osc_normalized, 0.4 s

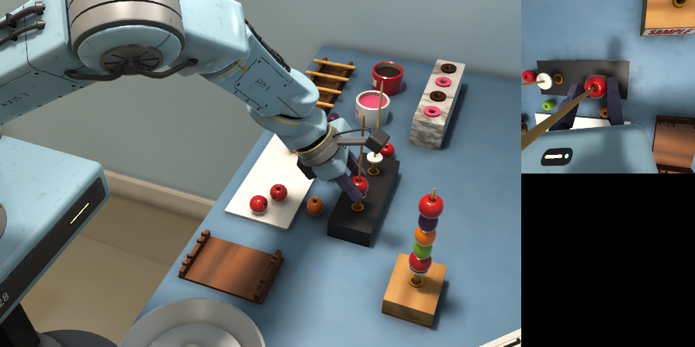R 572 315 86, 55 11 -83, 20 -98 0, 40. Camera 739 -334 740, -33 66 -68, 91 40 -5

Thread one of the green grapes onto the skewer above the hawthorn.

[-0.068, -0.033, 0.105, 0.000, 0.000, 0.000, -0.10]
